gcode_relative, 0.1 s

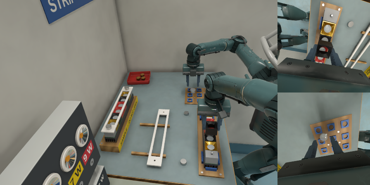R 362 -371 67, -1 -1 -100, -100 7 1, 44. L 318 28 121, 0 -1 -100, 100 -7 0, 42. Base. Camera 440 645 715, 19 -81 -56, -98 -15 -12

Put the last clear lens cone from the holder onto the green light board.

T1 G91 G1 X-0.7 Y-0.3 Z-11.1
T2 G91 G1 X0.0 Y0.0 Z0.0 A0.0 B0.0 C0.0 S31.7
